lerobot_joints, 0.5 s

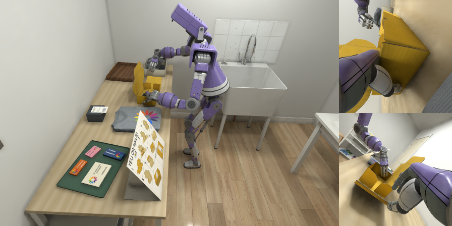R joints 39 54 -19 72 129 -81 -103, 444 -288 924, 20 55 -81, 3 83 56, 30, tips 15 24 124, 21 69 125, 4 69 125, -12 70 122. L joints 24 29 -18 101 68 -47 -97, 483 117 833, 67 -12 -74, 3 99 -13, 8, tips 15 -35 124, 21 -57 125, 4 -59 125, -13 -60 122. Torso joints 479. Base. Camera 229 1553 1796, 2 -80 -60, -100 -4 3
{"right_j1.pos": 38.8, "right_j2.pos": 54.0, "right_j3.pos": -19.1, "right_j4.pos": 72.2, "right_j5.pos": 129.1, "right_j6.pos": -81.3, "right_j7.pos": -103.1, "right_grip.pos": 31, "right_thumb_x.pos": 14.8, "right_thumb_y.pos": 24.1, "right_thumb_z.pos": 124.2, "right_index_x.pos": 21.1, "right_index_y.pos": 69.3, "right_index_z.pos": 125.2, "right_middle_x.pos": 3.8, "right_middle_y.pos": 69.2, "right_middle_z.pos": 125.1, "right_ring_x.pos": -12.3, "right_ring_y.pos": 70.1, "right_ring_z.pos": 122.0, "left_j1.pos": 23.7, "left_j2.pos": 29.5, "left_j3.pos": -18.3, "left_j4.pos": 101.3, "left_j5.pos": 68.1, "left_j6.pos": -46.6, "left_j7.pos": -96.8, "left_grip.pos": 9, "left_thumb_x.pos": 14.8, "left_thumb_y.pos": -34.6, "left_thumb_z.pos": 124.2, "left_index_x.pos": 20.9, "left_index_y.pos": -56.8, "left_index_z.pos": 124.6, "left_middle_x.pos": 4.5, "left_middle_y.pos": -58.7, "left_middle_z.pos": 124.9, "left_ring_x.pos": -12.8, "left_ring_y.pos": -60.0, "left_ring_z.pos": 121.9, "t1.pos": 478.6, "forward.pos": 0.0, "left.pos": 0.0, "turn_left.pos": 0.0}

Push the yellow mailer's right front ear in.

{"right_j1.pos": 39.3, "right_j2.pos": 54.3, "right_j3.pos": -18.7, "right_j4.pos": 70.5, "right_j5.pos": 129.3, "right_j6.pos": -83.0, "right_j7.pos": -103.7, "right_grip.pos": 31, "right_thumb_x.pos": 15.2, "right_thumb_y.pos": 24.0, "right_thumb_z.pos": 124.0, "right_index_x.pos": 21.1, "right_index_y.pos": 69.1, "right_index_z.pos": 125.4, "right_middle_x.pos": 3.8, "right_middle_y.pos": 69.4, "right_middle_z.pos": 125.2, "right_ring_x.pos": -12.4, "right_ring_y.pos": 70.1, "right_ring_z.pos": 122.0, "left_j1.pos": 26.9, "left_j2.pos": 31.2, "left_j3.pos": -18.4, "left_j4.pos": 104.9, "left_j5.pos": 67.5, "left_j6.pos": -52.6, "left_j7.pos": -89.1, "left_grip.pos": 27, "left_thumb_x.pos": 15.2, "left_thumb_y.pos": -22.8, "left_thumb_z.pos": 123.6, "left_index_x.pos": 20.9, "left_index_y.pos": -69.9, "left_index_z.pos": 125.0, "left_middle_x.pos": 4.5, "left_middle_y.pos": -70.3, "left_middle_z.pos": 124.8, "left_ring_x.pos": -12.9, "left_ring_y.pos": -70.2, "left_ring_z.pos": 120.8, "t1.pos": 478.7, "forward.pos": 0.0, "left.pos": 0.0, "turn_left.pos": 0.0}
